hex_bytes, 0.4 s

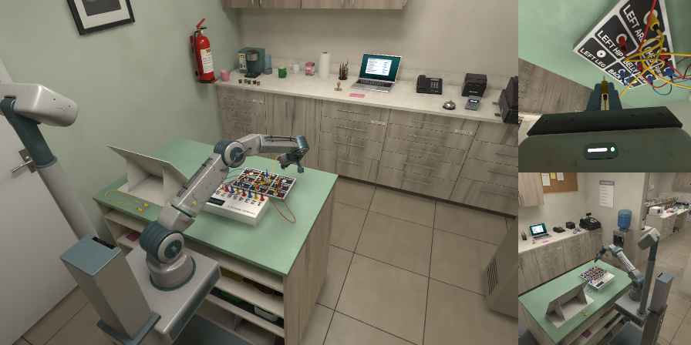R 76 866 1254, -27 82 51, -89 0 -47, 12. Base. Camera 996, -3 58 81, 100 6 0

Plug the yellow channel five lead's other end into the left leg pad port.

93D7DE9D4810759802FFF800800800
